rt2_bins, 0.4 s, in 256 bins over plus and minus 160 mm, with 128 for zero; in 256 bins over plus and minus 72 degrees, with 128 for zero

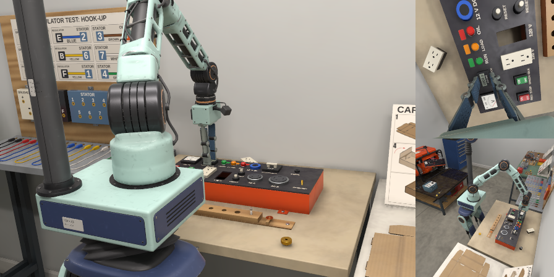R 547 100 85, 0 0 -100, -100 0 0, 28. Base. Camera -700 -516 560, 86 43 -28, 43 -90 -6

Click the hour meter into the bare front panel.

0 128 128 126 128 128 128 184 128 128 128
